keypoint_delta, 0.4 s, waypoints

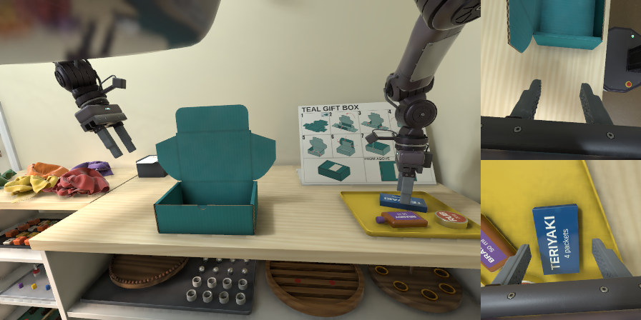R 422 265 560, 0 100 0, 50 0 87, 79. L -311 113 579, 42 91 -5, -12 0 -99, 50. Base. Camera 304, -1 26 97, 100 5 0

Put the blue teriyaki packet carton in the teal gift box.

R500522501501500500501499500 L499500500 B500500500
